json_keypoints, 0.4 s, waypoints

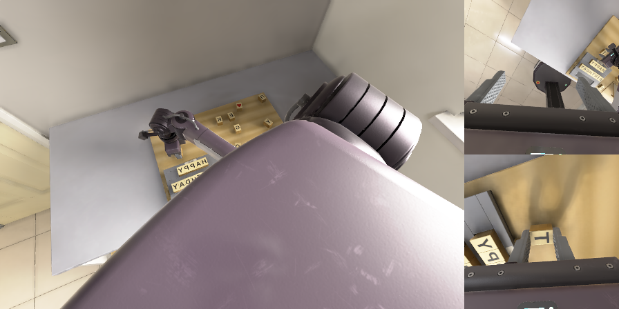R 499 -194 36, 0 0 -100, 79 -62 0, 33. L 545 192 542, 0 0 -100, 0 -100 0, 110. Base. Head -50 64. Camera 96 -48 759, 28 -34 -90, -77 -64 0
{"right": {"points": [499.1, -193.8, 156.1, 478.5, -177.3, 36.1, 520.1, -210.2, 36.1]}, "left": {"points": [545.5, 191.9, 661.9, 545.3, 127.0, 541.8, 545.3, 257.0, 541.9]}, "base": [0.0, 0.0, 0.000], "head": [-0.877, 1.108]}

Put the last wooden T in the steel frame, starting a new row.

{"right": {"points": [494.7, -194.0, 185.7, 479.2, -181.6, 65.7, 510.8, -206.2, 65.8]}, "left": {"points": [545.2, 191.7, 661.9, 545.1, 126.8, 541.9, 544.9, 256.8, 542.0]}, "base": [0.0, 0.1, 0.000], "head": [-0.875, 1.109]}
